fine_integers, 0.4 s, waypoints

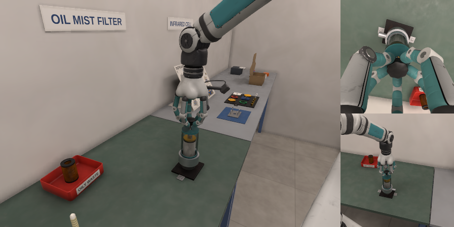R 537 40 199, 0 0 -100, 35 94 0, 28, tips 0 -21 145, 21 -6 145, 13 19 145, -14 19 145, -21 -7 145. Base. Camera 152 486 483, 67 -62 -40, -67 -74 1
53658,4034,19914,-5616,-30859,-38,2819,0,-2063,14482,2052,-597,14492,1293,1851,14508,-1359,1866,14484,-2117,-660,14490,0,0,0

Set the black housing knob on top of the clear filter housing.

53642,4036,19887,7418,-30501,-12,1362,0,700,12607,-1460,1088,11589,-924,-1687,11159,865,-1627,11277,1392,1122,11491,-13,-21,0
